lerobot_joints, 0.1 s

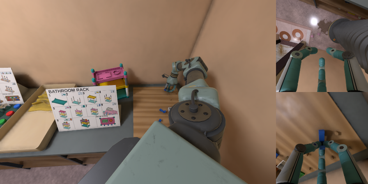R joints 68 77 -119 39 -66 75 -132, 275 -736 39, -2 13 -99, -51 -85 -11, 6, tips 0 -11 146, 10 6 147, -9 4 146. L joints 109 73 -80 136 -114 133 -72, 300 323 361, 0 0 -100, 0 -100 0, 29, tips 0 22 147, 20 -12 147, -20 -12 147. Torso joints 489. Base. Head -49 46. Camera 77 -63 676, 45 -53 -72, -76 -65 0
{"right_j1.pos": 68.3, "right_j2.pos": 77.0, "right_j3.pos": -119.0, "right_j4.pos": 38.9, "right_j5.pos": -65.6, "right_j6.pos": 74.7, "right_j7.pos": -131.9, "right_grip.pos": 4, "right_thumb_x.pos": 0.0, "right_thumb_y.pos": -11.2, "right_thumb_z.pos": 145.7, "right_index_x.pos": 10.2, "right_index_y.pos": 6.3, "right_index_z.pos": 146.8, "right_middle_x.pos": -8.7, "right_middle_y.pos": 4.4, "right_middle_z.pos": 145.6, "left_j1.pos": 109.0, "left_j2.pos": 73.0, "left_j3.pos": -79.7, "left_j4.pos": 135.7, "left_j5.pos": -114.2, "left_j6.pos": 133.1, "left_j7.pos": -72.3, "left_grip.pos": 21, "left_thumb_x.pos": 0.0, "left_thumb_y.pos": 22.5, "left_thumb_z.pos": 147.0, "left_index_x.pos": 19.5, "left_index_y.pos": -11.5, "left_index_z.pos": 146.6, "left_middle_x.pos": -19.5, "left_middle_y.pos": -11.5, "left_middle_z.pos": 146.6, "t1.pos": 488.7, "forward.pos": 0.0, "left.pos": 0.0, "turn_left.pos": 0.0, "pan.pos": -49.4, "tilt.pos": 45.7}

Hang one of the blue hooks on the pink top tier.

{"right_j1.pos": 80.9, "right_j2.pos": 83.9, "right_j3.pos": -119.0, "right_j4.pos": 54.6, "right_j5.pos": -80.6, "right_j6.pos": 75.9, "right_j7.pos": -124.3, "right_grip.pos": 0, "right_thumb_x.pos": 0.0, "right_thumb_y.pos": -7.2, "right_thumb_z.pos": 144.0, "right_index_x.pos": 2.9, "right_index_y.pos": 1.6, "right_index_z.pos": 142.8, "right_middle_x.pos": -3.2, "right_middle_y.pos": 2.2, "right_middle_z.pos": 142.8, "left_j1.pos": 109.0, "left_j2.pos": 73.1, "left_j3.pos": -79.7, "left_j4.pos": 135.8, "left_j5.pos": -114.1, "left_j6.pos": 133.1, "left_j7.pos": -72.4, "left_grip.pos": 21, "left_thumb_x.pos": 0.0, "left_thumb_y.pos": 23.2, "left_thumb_z.pos": 147.0, "left_index_x.pos": 19.4, "left_index_y.pos": -11.7, "left_index_z.pos": 146.8, "left_middle_x.pos": -19.4, "left_middle_y.pos": -11.7, "left_middle_z.pos": 146.8, "t1.pos": 488.8, "forward.pos": -0.1, "left.pos": 0.0, "turn_left.pos": 0.0, "pan.pos": -49.3, "tilt.pos": 45.6}
